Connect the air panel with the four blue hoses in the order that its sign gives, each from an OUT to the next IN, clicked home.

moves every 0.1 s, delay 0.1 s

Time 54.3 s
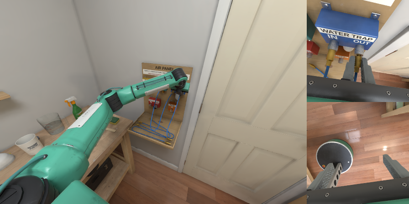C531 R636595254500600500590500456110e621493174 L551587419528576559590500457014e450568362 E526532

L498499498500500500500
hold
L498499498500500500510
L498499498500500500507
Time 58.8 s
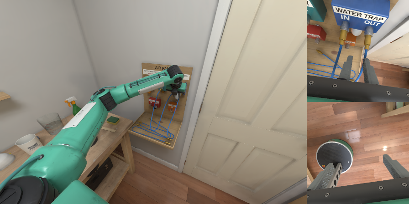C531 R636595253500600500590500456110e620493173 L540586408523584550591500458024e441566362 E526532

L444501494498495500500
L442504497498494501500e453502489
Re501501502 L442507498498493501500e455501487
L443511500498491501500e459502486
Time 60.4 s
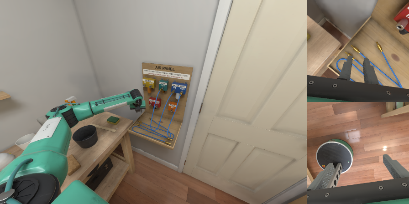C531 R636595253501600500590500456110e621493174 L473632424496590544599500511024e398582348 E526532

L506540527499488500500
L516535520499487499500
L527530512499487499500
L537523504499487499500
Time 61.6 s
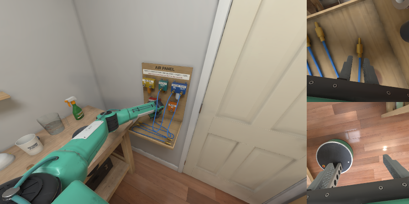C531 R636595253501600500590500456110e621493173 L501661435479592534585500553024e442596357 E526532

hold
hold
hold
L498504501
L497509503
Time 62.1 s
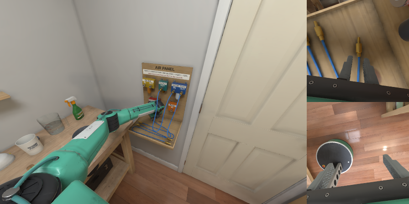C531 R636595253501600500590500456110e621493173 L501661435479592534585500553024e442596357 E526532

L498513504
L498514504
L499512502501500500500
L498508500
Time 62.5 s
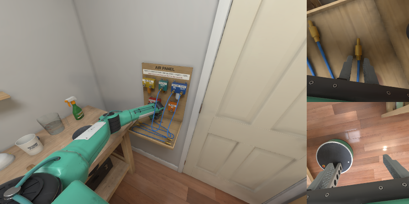C531 R636595253501600500590500456110e621493173 L500666437479592534585500553024e445598356 E526532

hold
hold
hold
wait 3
L498501500500500500476
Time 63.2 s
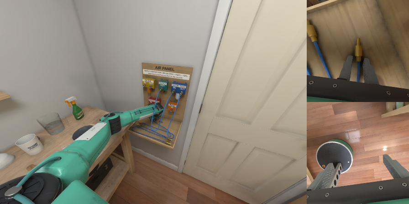C531 R636595253501600500590500456110e621493173 L500668437479591535585500553024e445599356 E526532

hold
hold
hold
hold
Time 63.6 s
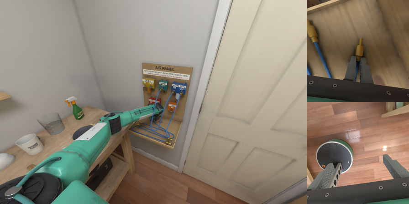C531 R636595253501600500590500456110e621493174 L500668437479591535585500553009e445599356 E526532

hold
hold
hold
hold
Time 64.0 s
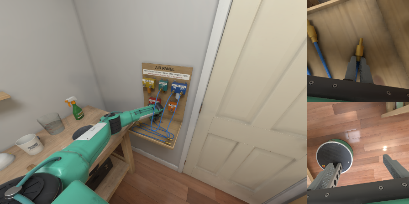C531 R636595253501600500590500456110e621493174 L500668437478591535585500553009e445599356 E526532

hold
hold
hold
L496499500500502500500
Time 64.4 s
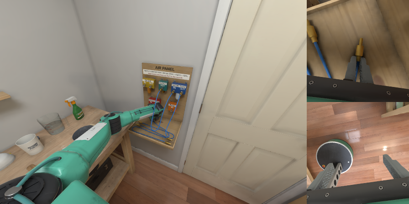C531 R636595253501600500590500456110e621493174 L500668437478591535585500553009e445599356 E526532

L492496501500504500500
L485491504500508500500
L481486505500512500500e476491501
L478484505500516500500e470488500
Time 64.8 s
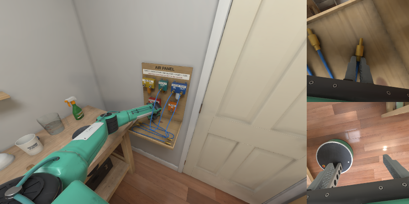C531 R636595253500600500590500456110e621493173 L496666438481591536589500545009e441599356 E526532

L479483504500518500500
L482483502501518499500
L485484499501519500500
L489484495500519500500
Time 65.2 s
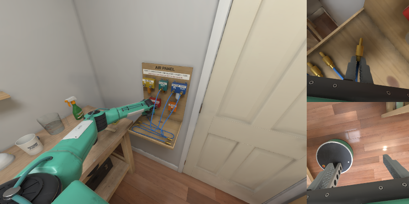C531 R636595253501600500590500456110e621493173 L488659440492591540598500520009e427594355 E526532

L493482492500519500500
L497482487500519500500
L500481484500519500500
L502480484500518500500
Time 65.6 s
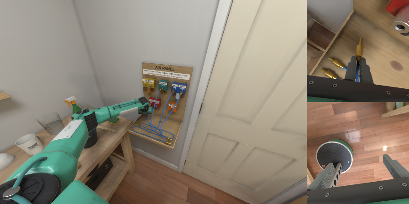C531 R636595253501600500590500456110e621493173 L486652436503591541600500491009e416591353 E526532

L503479486500517500500
L505476491500515500500
L507473496500514500500e498489502
L508473500500511500500e502487504
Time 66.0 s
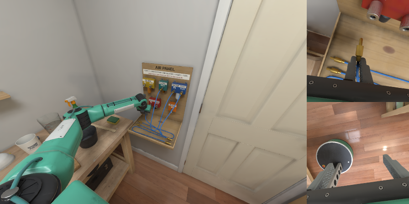C531 R636595253501600500590500456110e621493173 L488643431513591539595500467009e409588351 E526532

L507475502500508500500
L506481502500506500500
L504488502
L501493501
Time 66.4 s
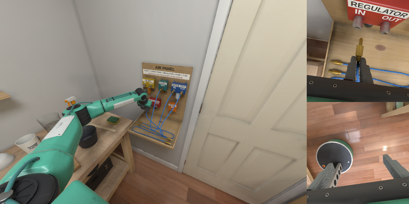C531 R636595253501600500590500456110e621493173 L491634432517591537590500457009e409583353 E526532

hold
L499499499500501500500
hold
hold
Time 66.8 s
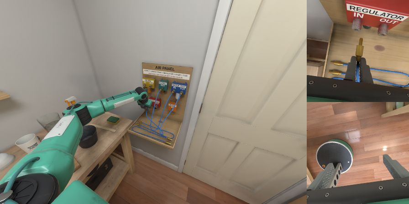C531 R636595253501600500590500456110e621493173 L491633433518591536590500456009e410582353 E526532

hold
hold
L500499498
L501499498
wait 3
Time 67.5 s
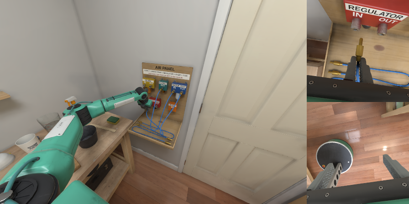C531 R636595253501600500590500456110e621493173 L491633432518591536590500456009e410583353 E526532

L496499503
L494498507501500499500
L494498510
L495498511
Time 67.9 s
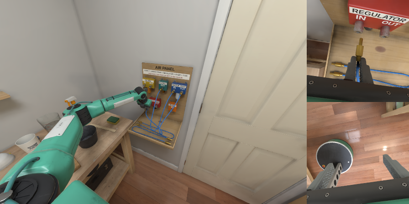C531 R636595253501600500590500456110e621493173 L490633435518591537590500456009e410583353 E526532

L500498511
L503499510
L505500511
L507499513
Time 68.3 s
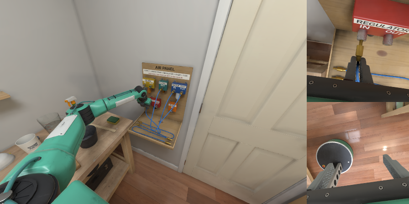C531 R636595253501600500590500456110e621493173 L490633439518591536590500456009e413583354 E526532

L507500516
L508500517
L507500518
L506501515504499499500
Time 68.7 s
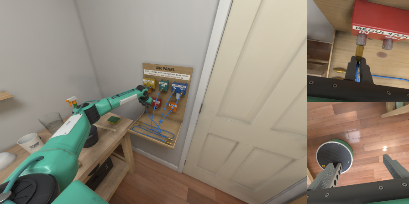C531 R637594254501600501590500456110e622493176 L492633444517592534589500455009e419583358 E526532

L504500510
L502500505
L500499502
L499498499
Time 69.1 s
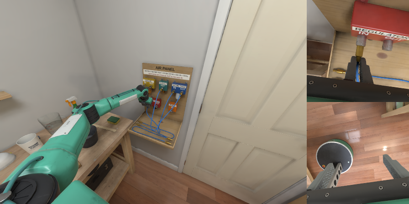C531 R637595254501600500590500456110e622493175 L491633443517592536590500456009e419583357 E526532

L500498498
hold
hold
hold
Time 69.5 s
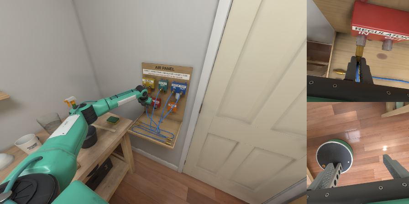C531 R636595253501600500590500456110e621493173 L491633442518591537590500456009e416583355 E526532

L500498499500500499516
hold
hold
hold
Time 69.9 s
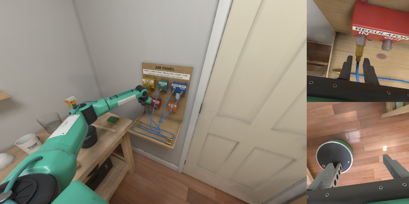C531 R636595253501600500590500456110e621493173 L491633442518591537590500456025e416583355 E526532

L499499498
L497497494
L495495490
L490494486500497500500e487495496
L485494484500493500500
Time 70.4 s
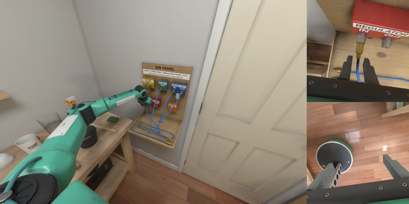C531 R636595253501600500590500456110e621493173 L490632440518591537590500456025e413583354 E526532

L480498484500489500500
L476503485500486500500
L475508487500483500500
L475510490500482500500
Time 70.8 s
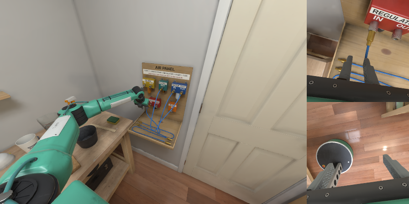C531 R636595253501600500590500456110e621493173 L482632433512591540595500470025e405582351 E526532

L476511491499481500500
L476511492499481500500
L479510494500481500500
L481511496500481500500
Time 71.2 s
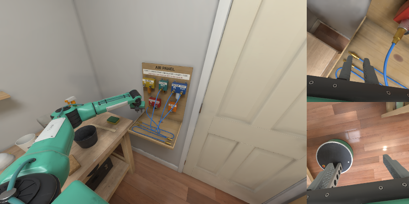C531 R636595253501600500590500456110e621493173 L472636430501591541600500498025e400583348 E526532

L484511499499481500500e503502501
L488511501499482500500e508502504
L493511502500482500500e512504506
L498513502500481500500
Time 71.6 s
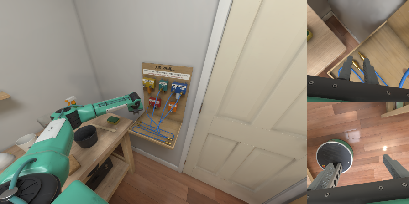C531 R636595253501600500590500456110e621493174 L465642429489591539597500526025e400584348 E526532

L504515503500481500500
L509517504500481500500
L512518504500481500500
L512518503500482500500
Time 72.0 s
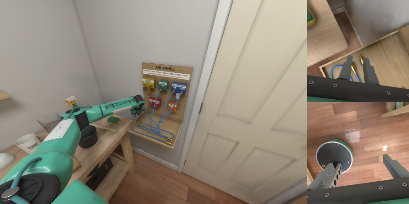C531 R636594253501600500590500456110e621493173 L466648431479591535585500552025e408588351 E526532

L514518499500483500500
L515516495500485500500
L516514492500489500500
L515512490500492500500
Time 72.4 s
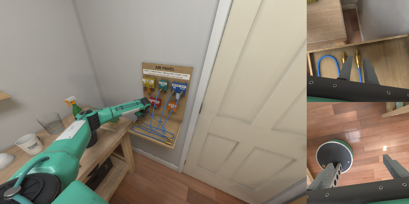C531 R636595253501600500590500456110e621493173 L472656431471591529569500572025e420593354 E526532

L512508491500495500500
L508504493500497500500
L504501496
L501500498
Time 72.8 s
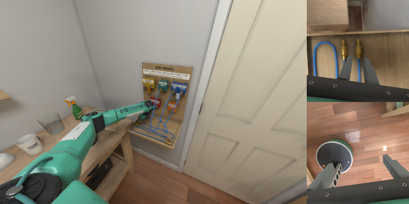C531 R636595253501600500590500456110e621493173 L477660428468591526563499578025e424596354 E526532

hold
hold
hold
hold
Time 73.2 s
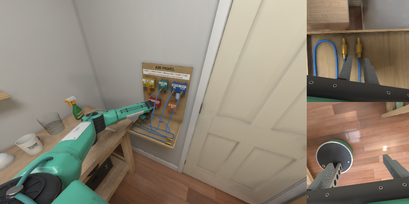C531 R636595253501600500590500456110e621493173 L478660428469591526562499578025e425596354 E526532

hold
hold
hold
hold
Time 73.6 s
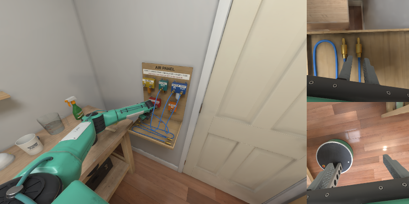C531 R636595253501600500590500456110e621493173 L478660428469591526563499578025e425596354 E526532

hold
hold
hold
hold
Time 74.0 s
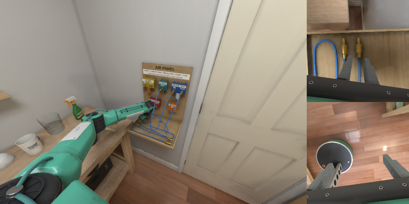C531 R636595253501600500590500456110e621493173 L478660428469591526563499578025e425596354 E526532

hold
hold
hold
hold
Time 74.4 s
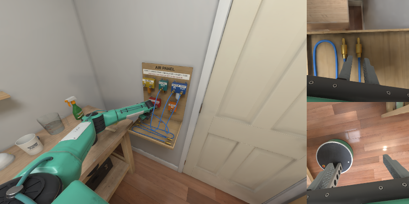C531 R636595253501600500590500456110e621493173 L478660428469591526563499578025e425596354 E526532

hold
L499504501499499501500e507498502
L498509503499498501500
L498513504
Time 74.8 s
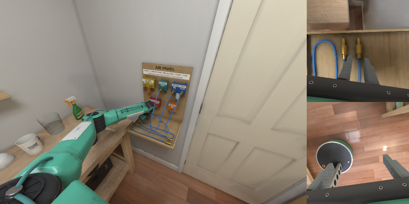C531 R636595253501600500590500456110e621493174 L477662428468591525562500579025e425596355 E526532

L498516503499499500500
L498513501
L498509500499499501500
L498505500
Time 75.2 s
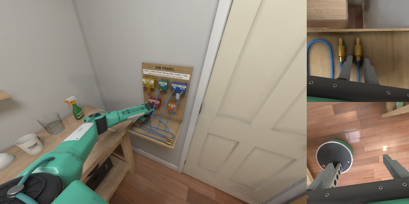C531 R636595253501600500590500456110e621493174 L477667430468591525561500579025e427598354 E526532

hold
hold
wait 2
L499501499499500501475
hold
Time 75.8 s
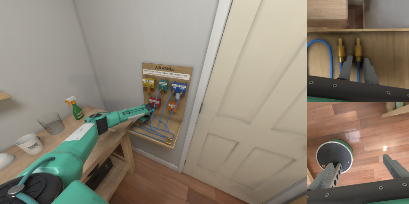C531 R636595253501600500590500456110e621493174 L477668430468591525560500580025e428599354 E526532

hold
hold
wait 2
L496495499
L493488498
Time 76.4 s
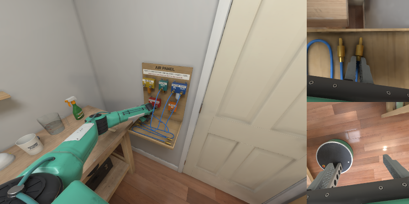C531 R636595253501600500590500456110e621493174 L477668430467591525561500580009e428599354 E526532

L487477497
L481466495
L477457494
L476452493500501499500e473479498
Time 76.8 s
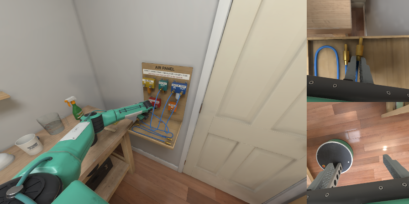C531 R636595253500600500590500456110e621493173 L472660428467591524561501579009e421595354 E526532

L480453493500505500500e474477497
L485456493500508500500e477480496
L492461493500512500500e482485496
L498465494500515500500e485486496
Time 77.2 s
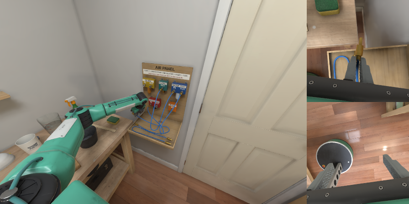C531 R636595253501600500590500456110e621493173 L464640426469591527566500575009e409586352 E526532

L502466494500518500500e489486498
L504468494500519500500e489487497
L505474495500519500500
L507480496500519500500
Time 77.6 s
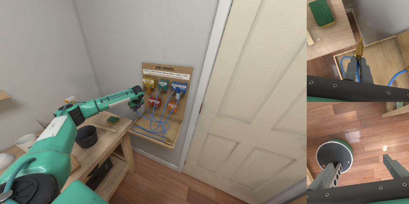C531 R636595253501600500590500456110e621493173 L464626423477592533583501556009e402580350 E526532

L511489496500519500500
L514496497500519500500
L515501497500519500500
L516503498500520500500
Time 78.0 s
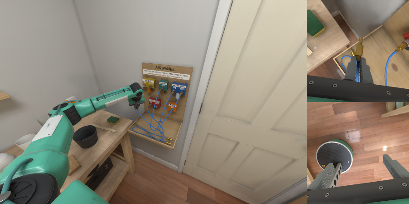C531 R636595253501600500590500456110e621493174 L469621422487592538595501531009e400579349 E526532

L516504497500519500500
L516505497500519500500
L518506497500519500500
L520507498500519500500e504501502
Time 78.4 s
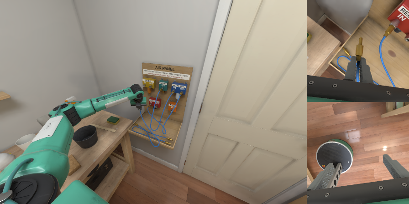C531 R636595253501600500590500456110e621493174 L476624421498592540600501502009e400580349 E526532

L525512500500519500500
L529515502500518500500
L534517504500516500500
L537514506501514499500
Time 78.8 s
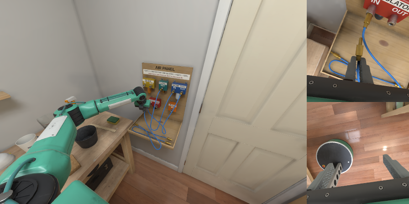C531 R636595253501600500590500456110e621493174 L487629422509592538597501474009e404581351 E526532

L534508506501511499500
L528502506500508500500
L519498504500505500500
L512498502500503500500
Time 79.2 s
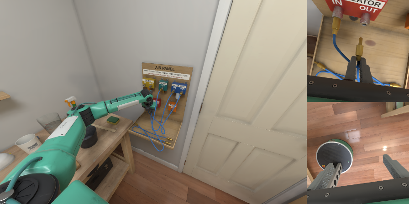C531 R636595253501600500590500456110e621493173 L501633425516592536591501458009e414584354 E526532

hold
L500498500
hold
hold
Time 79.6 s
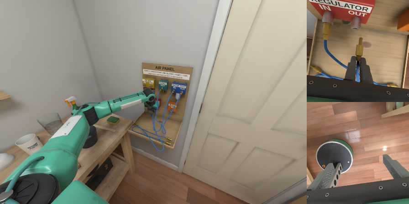C531 R636595253501600500590500456110e621493173 L504633425517592535589501455009e417585355 E526532

hold
hold
hold
hold
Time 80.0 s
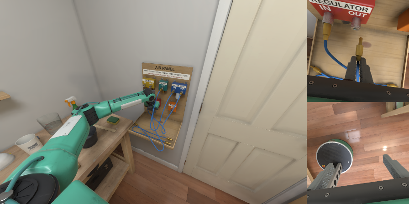C531 R636595253501600500590500456110e621493173 L504633426517592535590501455009e417585355 E526532

hold
hold
hold
hold
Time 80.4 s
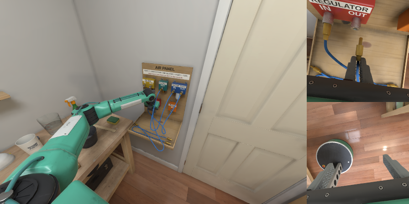C531 R636595253501600500590500456110e621493173 L504633426517592535590501455009e417585355 E526532

hold
hold
hold
L497499503500501500500
L494499507
